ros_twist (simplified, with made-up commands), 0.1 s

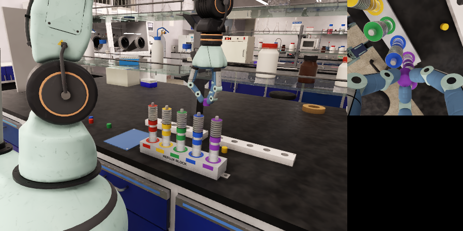R 321 -149 1041, 1 1 -100, 48 -87 0, 13, tips 0 -15 145, 13 7 144, -12 7 144. Base. Camera -284 -437 1205, 79 53 -31, 56 -83 2

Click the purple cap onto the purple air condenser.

twist: {linear: {x: -0.044, y: -0.116, z: -0.027}, angular: {x: 0.00, y: 0.00, z: 0.00}}
gripper: {position: 0.000}
thumb: {thumb_x: 0.000, thumb_y: 0.000, thumb_z: 0.000}
index: {index_x: 0.000, index_y: 0.000, index_z: 0.000}
middle: {middle_x: 0.000, middle_y: 0.000, middle_z: 0.000}
cmd_vel: {linear: {x: 0.000, y: 0.000}, angular: {z: 0.00}}
